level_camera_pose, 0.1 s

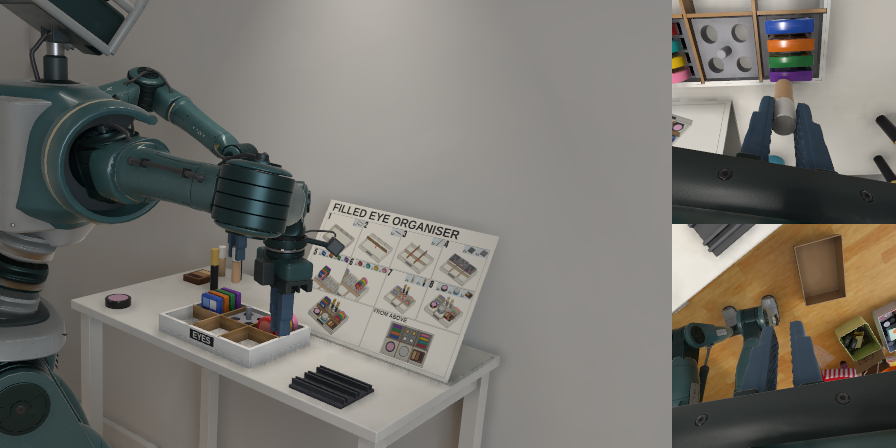R -60 445 1153, 0 100 0, 52 0 -86, 13. L -186 451 1586, 0 100 0, -60 -1 80, 19. Base. Camera 604, 2 23 97, 100 -7 0
R485611538500600500552500414013 L454613647500600500440499580019 B500500500

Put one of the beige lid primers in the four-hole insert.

L455611634500600500440500580014
